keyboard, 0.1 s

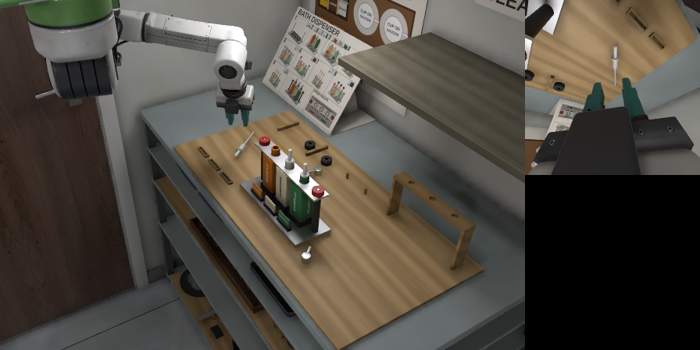R -63 793 1280, 6 94 33, -98 0 19, 31. Base. Camera 950, 0 61 79, 100 0 0

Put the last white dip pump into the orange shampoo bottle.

> a2 f17 w5 i5 e2 l1
